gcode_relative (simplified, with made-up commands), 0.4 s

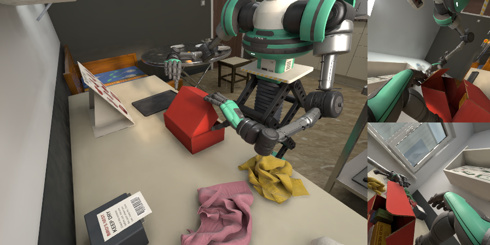R 472 -134 1002, 44 55 -71, 28 66 69, 83, tips 15 -2 125, 21 97 125, 4 96 125, -12 97 121, -27 96 107. L 466 101 944, 27 -87 -42, 29 49 -82, 94, tips 15 7 124, 21 -103 124, 4 -101 125, -13 -101 122, -28 -100 105. Base. Camera 857 562 1298, -42 -73 -54, -84 54 -8

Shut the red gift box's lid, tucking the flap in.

T1 G91 G1 X3.1 Y3.3 Z24.6 A-8.7 B12.0 C-16.7 S83.9
T1 M100 (thumb) 0.0 -0.1 0.5
T1 M100 (index) 0.1 -0.2 0.0
T1 M100 (middle) 0.0 0.3 0.1
T2 G91 G1 X0.0 Y0.0 Z0.0 A0.0 B0.0 C0.0 S92.1
T2 M100 (index) 0.0 1.8 1.1
